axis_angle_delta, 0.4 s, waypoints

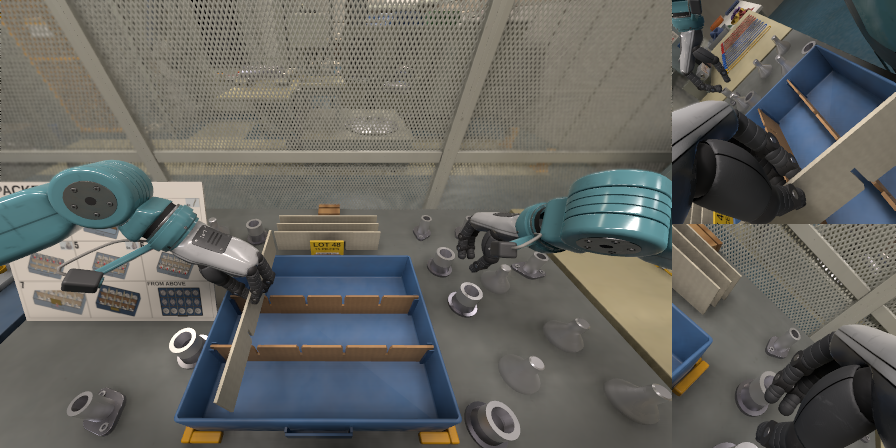R 438 -260 1015, 0 0 -100, 100 0 0, 16, tips 15 31 124, 24 62 125, 6 62 125. L 361 141 1022, 1 -7 -100, 0 100 -7, 0, tips 14 -41 124, 23 -55 126, 5 -55 125. Base. Head 0 41. Camera 160 0 1351, 75 0 -66, 0 -100 0

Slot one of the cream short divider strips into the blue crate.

right position: 0.0 0.0 0.0; gripper: 1.6; thumb: 0.0 0.0 0.0; index: 0.0 0.0 0.0; middle: 0.0 0.0 0.0
left position: -0.4 0.2 -1.0; rotation: -0.95 -0.31 0.01 2.2; thumb: 0.2 -1.9 -0.8; index: -0.2 1.2 -0.5; middle: 0.0 0.9 -0.5
